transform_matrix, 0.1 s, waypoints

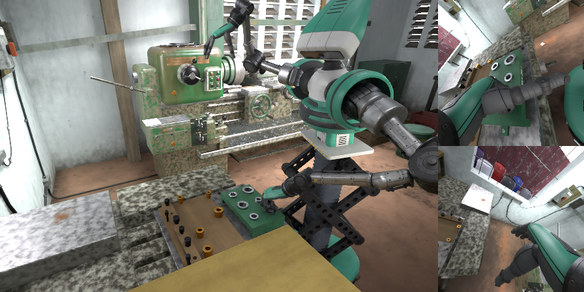R 455 -202 586, 0 0 -100, 100 0 0, 96, tips 15 -12 123, 21 106 124, 4 106 125, -13 107 122, -28 104 102. L 293 203 49, 1 0 -100, -71 71 0, 10, tips 119 -11 57, 20 -37 105, 6 -35 96, -11 -41 105, -21 -38 54. Base. Camera 581 959 683, -9 -90 -42, -99 10 -1
right matrix: -0.001 1.000 0.004 0.455 1.000 0.001 0.002 -0.202 0.002 0.004 -1.000 0.586; gripper: 0.096; thumb: 0.015 -0.012 0.123; index: 0.021 0.106 0.124; middle: 0.004 0.106 0.125; ring: -0.013 0.107 0.122; little: -0.028 0.104 0.102
left matrix: -0.709 -0.706 0.005 0.293 -0.706 0.709 0.000 0.203 -0.004 -0.003 -1.000 0.049; gripper: 0.010; thumb: 0.119 -0.011 0.057; index: 0.020 -0.037 0.105; middle: 0.006 -0.035 0.096; ring: -0.011 -0.041 0.105; little: -0.021 -0.038 0.054
base: 0.000 0.000 0.000

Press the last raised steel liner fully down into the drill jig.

right matrix: 0.000 1.000 -0.001 0.455 1.000 0.000 0.000 -0.202 0.000 -0.001 -1.000 0.587
left matrix: -0.702 -0.712 -0.005 0.307 -0.712 0.702 -0.004 0.209 0.007 0.001 -1.000 0.077; gripper: 0.008; index: 0.020 -0.033 0.099; ring: -0.010 -0.034 0.098; little: -0.021 -0.037 0.054
